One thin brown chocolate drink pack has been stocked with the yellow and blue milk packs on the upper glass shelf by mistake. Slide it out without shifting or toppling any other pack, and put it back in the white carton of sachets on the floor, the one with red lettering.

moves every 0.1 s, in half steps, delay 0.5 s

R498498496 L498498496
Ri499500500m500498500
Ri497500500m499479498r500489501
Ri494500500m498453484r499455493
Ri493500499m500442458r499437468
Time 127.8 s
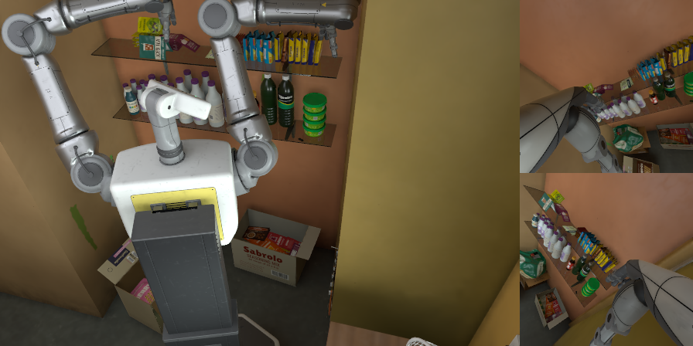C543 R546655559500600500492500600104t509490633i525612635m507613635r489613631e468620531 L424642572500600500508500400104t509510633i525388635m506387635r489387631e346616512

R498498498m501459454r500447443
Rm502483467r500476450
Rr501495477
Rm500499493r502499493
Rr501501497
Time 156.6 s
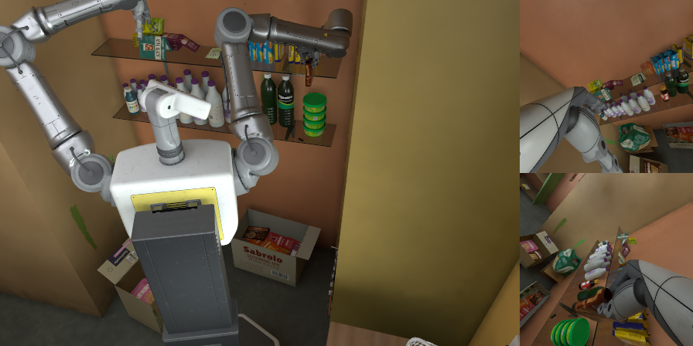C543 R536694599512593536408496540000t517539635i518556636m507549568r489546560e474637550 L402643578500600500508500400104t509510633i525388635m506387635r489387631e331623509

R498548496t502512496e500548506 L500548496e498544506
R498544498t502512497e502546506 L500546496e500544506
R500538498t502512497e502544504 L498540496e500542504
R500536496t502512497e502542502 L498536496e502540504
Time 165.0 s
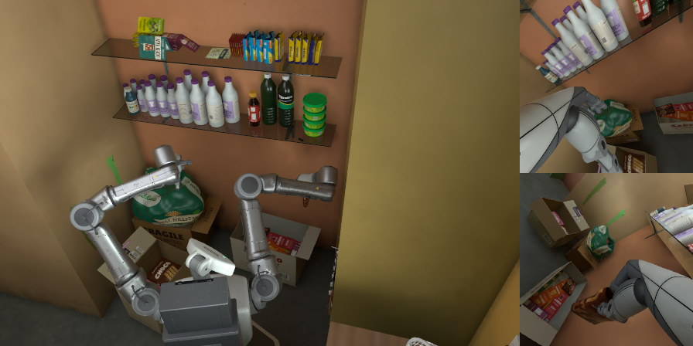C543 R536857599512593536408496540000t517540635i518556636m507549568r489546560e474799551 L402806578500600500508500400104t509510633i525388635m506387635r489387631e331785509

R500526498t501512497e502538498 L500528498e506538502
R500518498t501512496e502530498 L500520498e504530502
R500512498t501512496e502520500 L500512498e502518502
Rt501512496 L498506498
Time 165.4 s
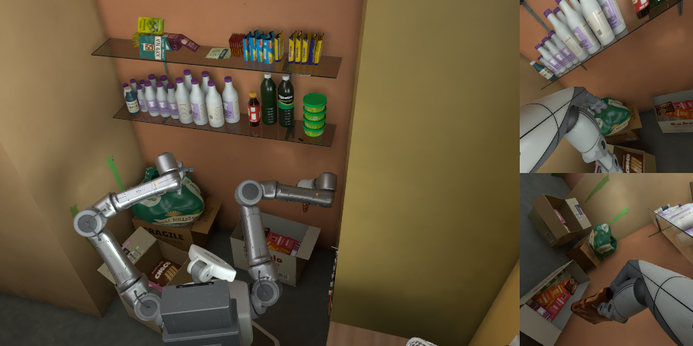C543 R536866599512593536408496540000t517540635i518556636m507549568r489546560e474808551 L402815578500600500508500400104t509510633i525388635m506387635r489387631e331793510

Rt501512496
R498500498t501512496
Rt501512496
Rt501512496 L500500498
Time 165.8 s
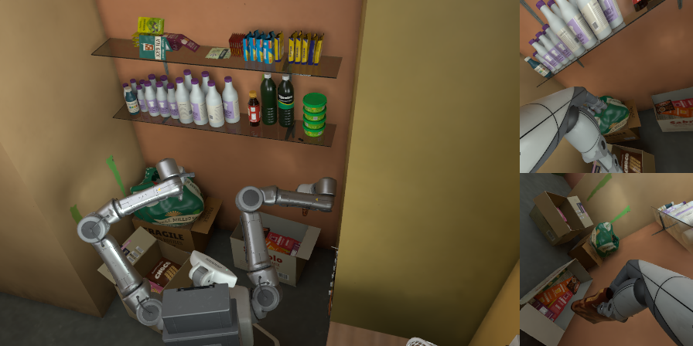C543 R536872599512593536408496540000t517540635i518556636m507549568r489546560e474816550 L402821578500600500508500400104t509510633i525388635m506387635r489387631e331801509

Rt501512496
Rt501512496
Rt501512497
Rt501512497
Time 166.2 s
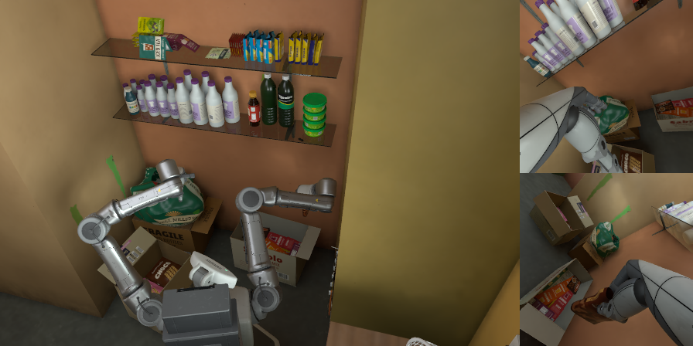C543 R536873599512593536408496540000t517540635i518556636m507549568r489546560e474816550 L402822578500600500508500400104t509510633i525388635m506387635r489387631e331802509

Rt501512496
Rt501512496
Rt501512496
Rt501512496
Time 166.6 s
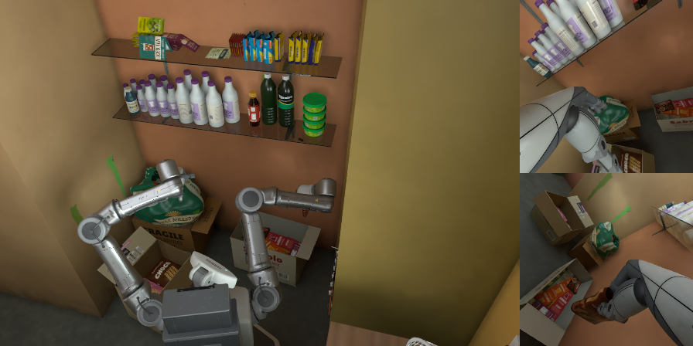C543 R536873599512593536408496540000t517540635i518556636m507549568r489546560e474816550 L402822578500600500508500400104t509510633i525388635m506387635r489387631e331802509

Rt501512496
Rt501512496
Rt501512496
Rt501512496
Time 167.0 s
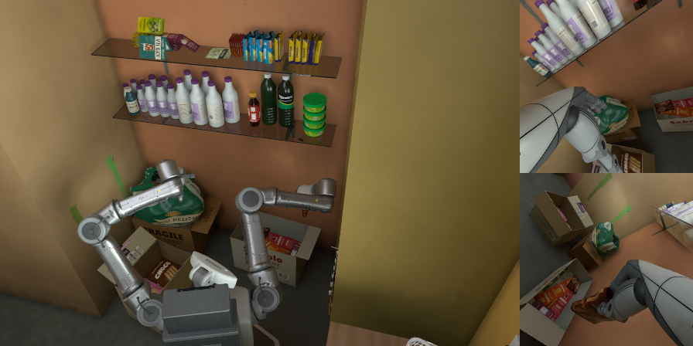C543 R536873599512593536408496540000t517540635i518556636m507549568r489546560e474816550 L402822578500600500508500400104t509510633i525388635m506387635r489387631e331802509

Rt501512496
Rt501512497
Rt501512497
Rt501512496
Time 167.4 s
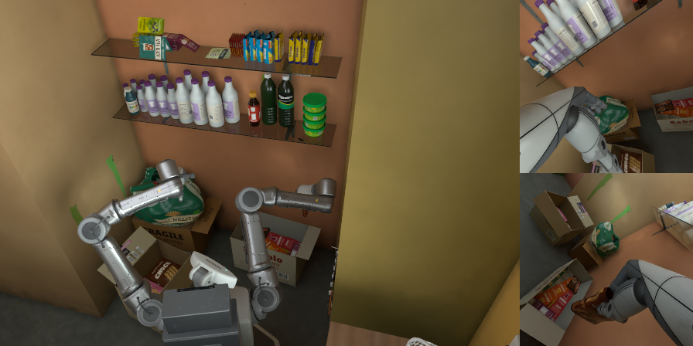C543 R536873599512593536408496540000t517540635i518556636m507549568r489546560e474816550 L402822578500600500508500400104t509510633i525388635m506387635r489387631e331802509

Rt501512496
Rt501512496
Rt501512496
Rt501512496
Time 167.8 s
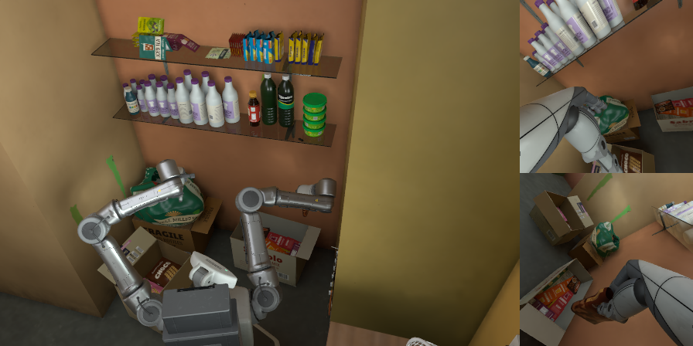C543 R536873599512593536408496540000t517540635i518556636m507549568r489546560e474816550 L402822578500600500508500400104t509510633i525388635m506387635r489387631e331802509

Rt501512496
Rt501512496
Rt501512496
Rt501512496
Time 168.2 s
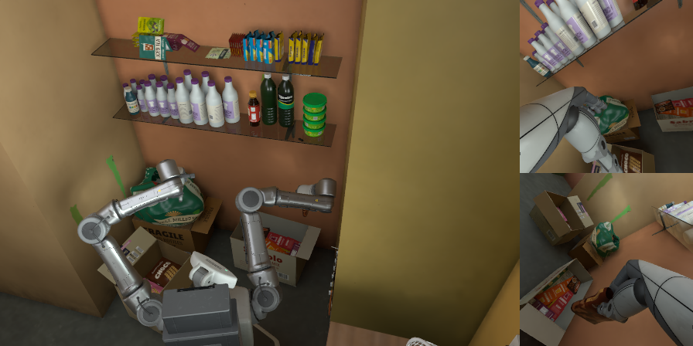C543 R536873599512593536408496540000t517540635i518556636m507549568r489546560e474816550 L402822578500600500508500400104t509510633i525388635m506387635r489387631e331802509

Rt501512496
Rt501512497
Rt501512497
Rt501512496
Rt501512496
Rt501512496
Rt501512496
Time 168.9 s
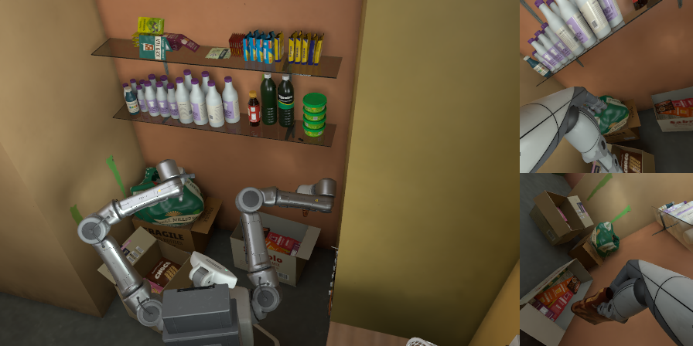C543 R536873599512593536408496540000t517540635i518556636m507549568r489546560e474816550 L402822578500600500508500400104t509510633i525388635m506387635r489387631e331802509

Rt501512496
Rt501512496
Rt501512496
Rt501512496
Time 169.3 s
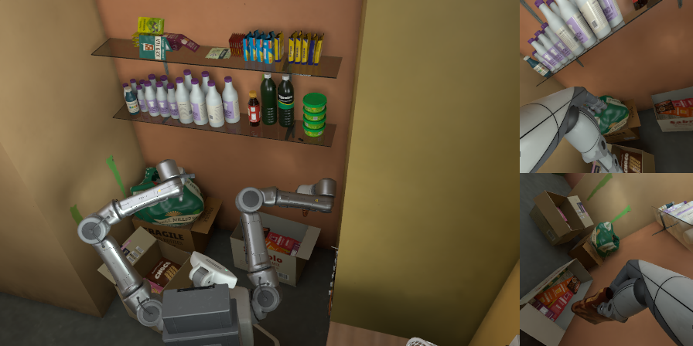C543 R536873599512593536408496540000t517540635i518556636m507549568r489546560e474816550 L402822578500600500508500400104t509510633i525388635m506387635r489387631e331802509

Rt501512496
Rt501512497
Rt501512497
Rt501512496
R500500500t501512496
R494508506498498498500t501512496e498496496
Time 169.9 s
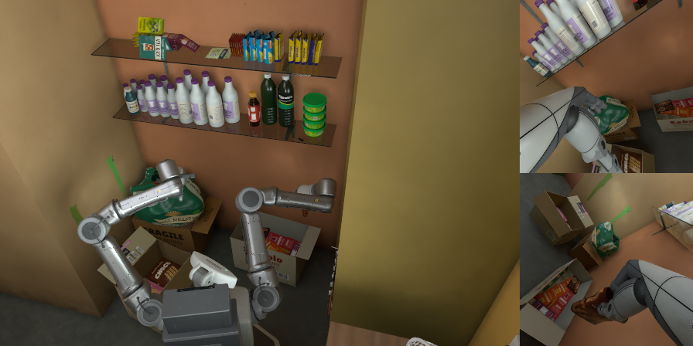C543 R536873599512593536408496540000t517540635i518556636m507549568r489546560e474816550 L402822578500600500508500400104t509510633i525388635m506387635r489387631e331802509

R487518513494496494500t501512496e495492492
R478530522491492489500t501512496e482510505
R470542532489490485500t501512496e468534520
R461558543485488481500t501512496e456552527
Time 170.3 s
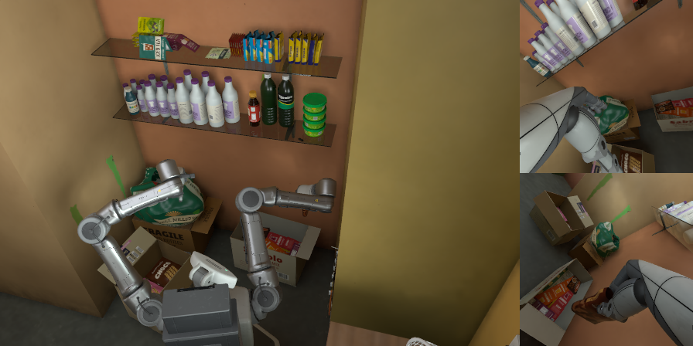C543 R536873599512593536408496540000t517540635i518556636m507549568r489546560e474816550 L402822578500600500508500400104t509510633i525388635m506387635r489387631e331802509

R454566549484486479500t501512496
R452570551482486477500t501512496
R450572552482486477500t501512497
R450574552482484477500t501512497
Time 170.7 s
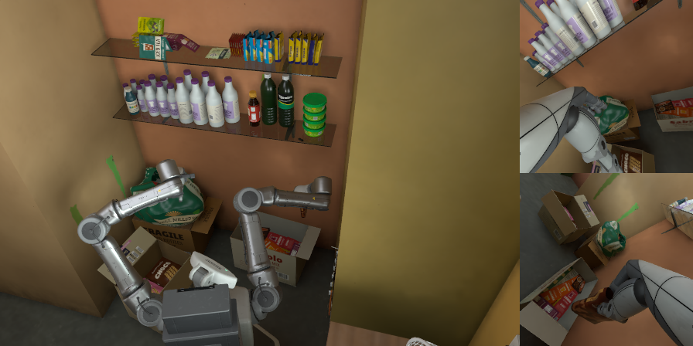C543 R534878602515593533407502537000t517540635i518556636m507549568r489546560e472816550 L402822578500600500508500400104t509510633i525388635m506387635r489387631e331802509

R452576553482484477500t501512496
R452574553482484477500t501512496
R452572553484484477500t501512496
R452574553484484477500t501512496
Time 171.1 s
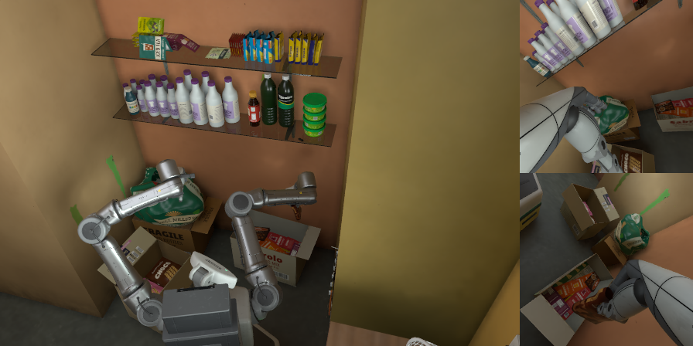C543 R525892612527594522406521526000t517540635i518556636m507549568r489546560e462829556 L402822578500600500508500400104t509510633i525388635m506387635r489387631e331802509

R452576551484486477500t501512496
R456580547486486479500t501512496
R461582541485486483500t501512496
R470586532489490485500t501512496e519558517
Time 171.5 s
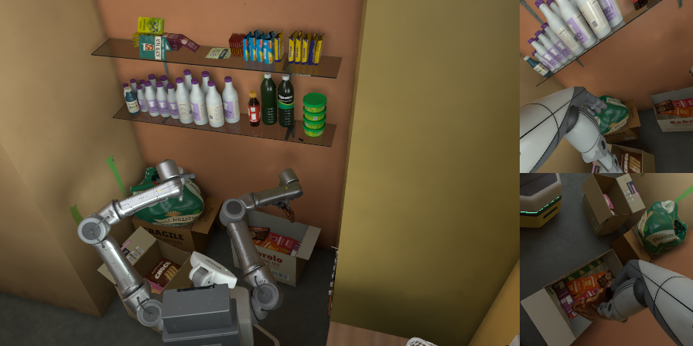C543 R513911625543589512410543508000t517540635i518556636m507549568r489546560e454846561 L402822578500600500508500400104t509510633i525388635m506387635r489387631e331802509

R478588522493492489500t501512496e519550511
R487588515496496494500t501512496e521552512
R493590508500498498500t501512496
R498592502t501512497
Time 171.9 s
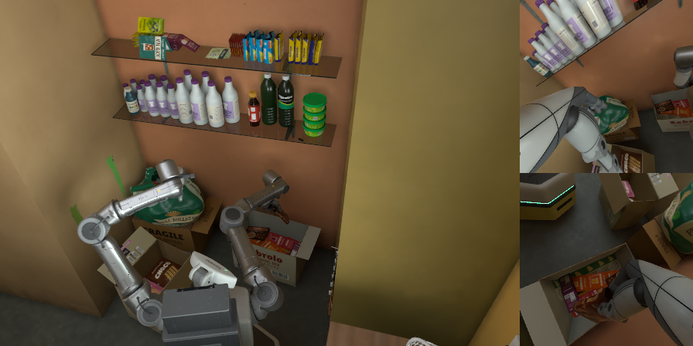C543 R503929636557582506419557492000t517540635i518556636m507549568r489546560e452862565 L402822578500600500508500400104t509510633i525388635m506387635r489387631e331802509

R500590500t501512497
R500590498t501512496
R500588498t501512496
R500578498t501512496
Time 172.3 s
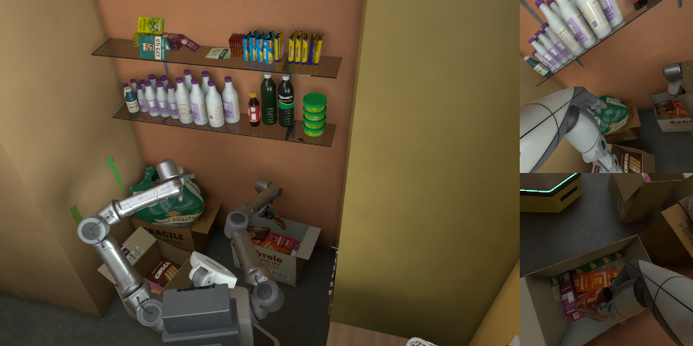C543 R499949641563577503424563485000t517540635i518556636m507549568r489546560e456874568 L402822578500600500508500400104t509510633i525388635m506387635r489387631e331802509

R500564498t501512496
R500548498t501512496
R502534498t501512496
R502528500t501512496
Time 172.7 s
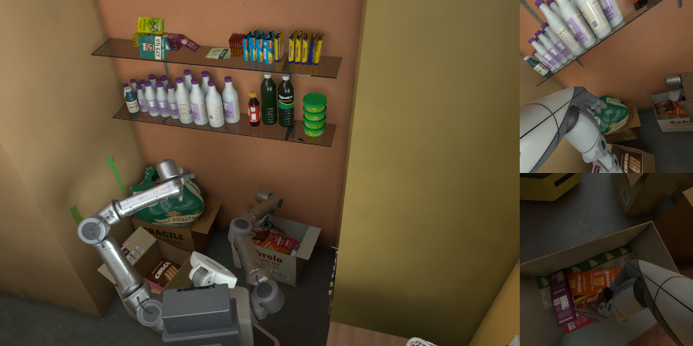C543 R499970641563578504424563484000t517540635i518556636m507549568r489546560e459886569 L402822578500600500508500400104t509510633i525388635m506387635r489387631e331802509

R500528500t501512496
R500524498t501512496
R500518498t501512497
R498508500t501512497
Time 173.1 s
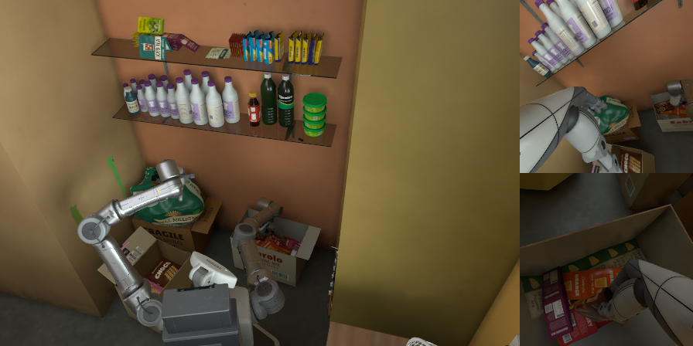C543 R499982641563578504424563485000t517540635i518556636m507549568r489546560e463896569 L402822578500600500508500400104t509510633i525388635m506387635r489387631e331802509

R500500498t501512496
Rt501512496
Rt501512496
Rt501512496
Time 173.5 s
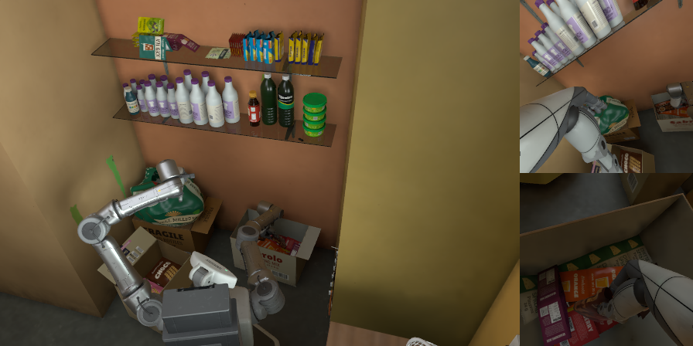C543 R499989641563578504424563485000t517540635i518556636m507549568r489546560e466901569 L402822578500600500508500400104t509510633i525388635m506387635r489387631e331802509

Rt501512496
R500498500t501512496
Rt501512496
Rt501512496
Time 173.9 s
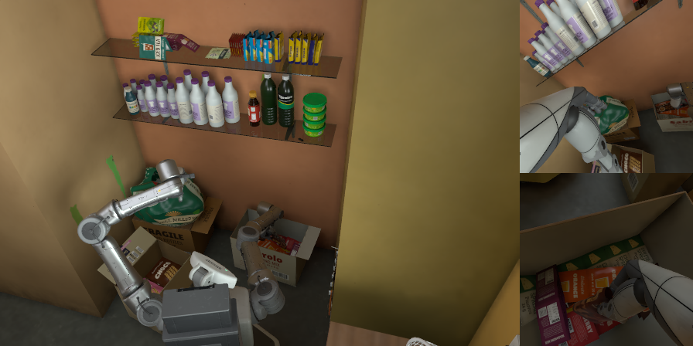C543 R499990641563578504424563485000t517540635i518556636m507549568r489546560e467901569 L402822578500600500508500400104t509510633i525388635m506387635r489387631e331802509

Rt501512496
Rt501512497
Rt501512497
Rt501512496
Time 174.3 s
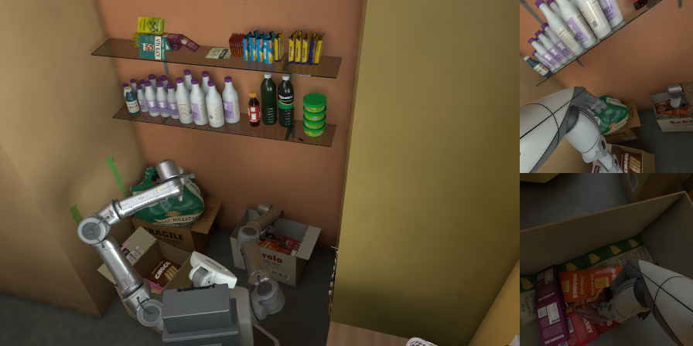C543 R499990641563578504424563485000t517540635i518556636m507549568r489546560e467901569 L402822578500600500508500400104t509510633i525388635m506387635r489387631e331802509

Rt501512496
Rt501510497i501491497m500500501r500500501
Rt500502498i500501499m500499505r500499504
Rt498491499i498515501m500498509r500498509
Rt498487499i498519500m500501508r500499508
Rt498487500i499517499m500501505r500499506
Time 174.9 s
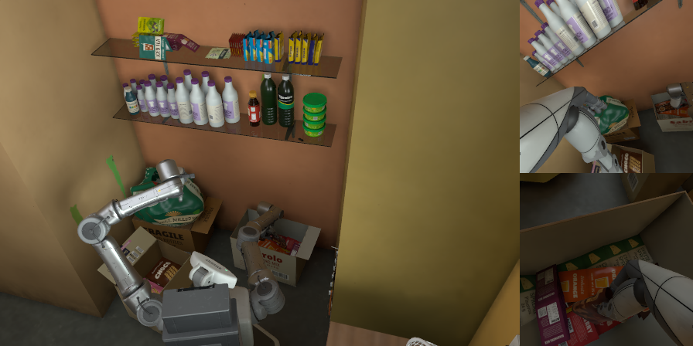C543 R499990641563578504424563485000t517540635i518556636m507549568r489546560e467901569 L402822578500600500508500400104t509510633i525388635m506387635r489387631e331802509

Rt499493500i500508499m500500502r500499503
Ri500502499m499500502r500499502
Ri500499500m500499502
R496496500
